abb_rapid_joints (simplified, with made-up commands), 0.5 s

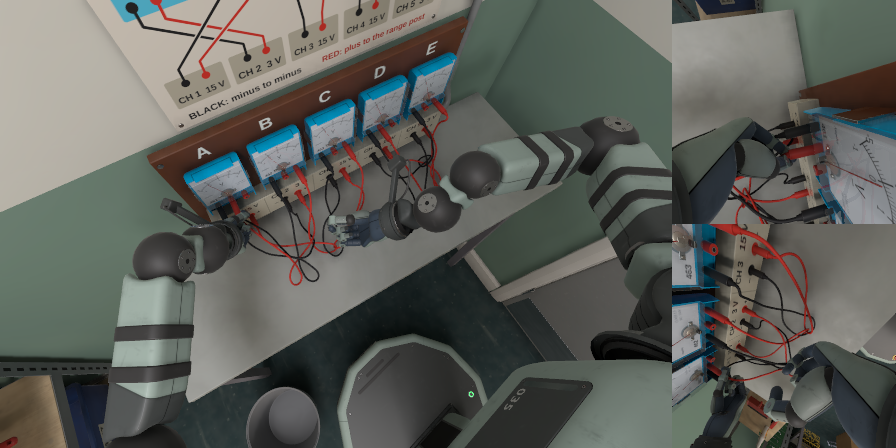R joints 61 52 110 128 44 30 89, 478 -50 176, 64 77 -4, 1 -7 -100, 11, tips 14 23 90, 14 56 91, 5 36 63, -8 34 56. L joints 77 24 107 74 67 15 67, 619 46 137, 49 -76 -43, 8 -45 89, 0, tips 7 -41 102, 14 -41 104, 5 -37 58, -8 -34 52. Torso joints 761. Base. Camera 290 88 762, 29 -24 -93, -66 -75 -1
T_ROB_R: MoveAbsJ [60.5,52.0,109.7,127.6,44.2,30.4,89.1], v10, fine, tool0;
T_ROB_R: g_MoveTo 10.9;
T_ROB_R: Set_thumb [14.0,22.9,90.5];
T_ROB_R: Set_index [14.3,56.5,91.4];
T_ROB_R: Set_middle [5.1,36.2,62.7];
T_ROB_R: Set_ring [-8.4,34.0,55.9];
T_ROB_L: MoveAbsJ [76.9,24.4,106.5,74.0,67.4,15.0,67.3], v10, fine, tool0;
T_ROB_L: g_MoveTo 0.0;
T_ROB_L: Set_thumb [6.9,-41.2,101.8];
T_ROB_L: Set_index [14.5,-40.5,104.1];
T_ROB_L: Set_middle [5.3,-36.9,57.7];
T_ROB_L: Set_ring [-8.3,-33.8,51.8];
Set_torso [760.7];
Set_base [0.0,0.0,0.0];

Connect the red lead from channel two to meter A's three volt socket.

T_ROB_R: MoveAbsJ [60.4,52.0,109.7,127.2,44.0,30.1,88.8], v10, fine, tool0;
T_ROB_R: g_MoveTo 11.3;
T_ROB_R: Set_thumb [14.0,22.5,90.0];
T_ROB_R: Set_index [14.1,56.6,91.4];
T_ROB_R: Set_middle [4.9,36.3,63.1];
T_ROB_R: Set_ring [-8.4,34.0,56.0];
T_ROB_L: MoveAbsJ [77.5,23.0,106.1,71.1,66.5,14.5,65.9], v30, fine, tool0;
T_ROB_L: Set_thumb [16.0,-65.3,88.0];
T_ROB_L: Set_index [20.2,-15.0,87.6];
T_ROB_L: Set_middle [5.3,-37.7,52.7];
T_ROB_L: Set_ring [-8.3,-34.9,48.0];
Set_base [0.3,0.0,0.0];
